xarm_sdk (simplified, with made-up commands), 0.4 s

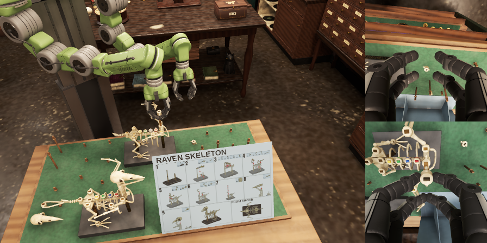R 597 86 262, 4 -2 -100, 49 87 0, 13, tips 19 -13 146, 18 16 147, -18 5 145, -18 -5 145. L 489 300 182, 19 -9 -98, 44 90 0, 24, tips 18 20 147, 18 -20 146, -18 -19 146, -18 19 146. Base. Camera 1314 -307 979, -59 42 -69, 61 79 -4
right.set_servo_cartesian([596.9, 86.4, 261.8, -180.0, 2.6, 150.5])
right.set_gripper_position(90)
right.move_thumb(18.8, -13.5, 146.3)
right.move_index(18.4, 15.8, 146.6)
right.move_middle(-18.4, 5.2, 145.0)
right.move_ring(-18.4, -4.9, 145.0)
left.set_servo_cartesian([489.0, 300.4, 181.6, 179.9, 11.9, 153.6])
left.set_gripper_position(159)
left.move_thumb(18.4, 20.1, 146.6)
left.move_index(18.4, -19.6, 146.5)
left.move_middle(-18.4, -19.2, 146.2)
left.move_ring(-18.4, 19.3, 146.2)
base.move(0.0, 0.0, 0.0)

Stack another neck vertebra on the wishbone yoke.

right.set_servo_cartesian([597.0, 85.8, 230.0, -180.0, 2.6, 150.5])
right.set_gripper_position(0)
right.move_thumb(18.7, 6.6, 136.6)
right.move_index(18.4, -14.7, 131.0)
right.move_middle(-18.4, -19.5, 130.1)
right.move_ring(-18.4, 19.8, 130.1)
left.set_servo_cartesian([489.0, 300.3, 181.7, 179.8, 11.9, 153.6])
left.set_gripper_position(160)
left.move_index(18.4, -19.7, 146.1)
left.move_middle(-18.4, -19.6, 146.2)
left.move_ring(-18.4, 19.6, 146.3)
base.move(0.0, -0.1, 0.0)
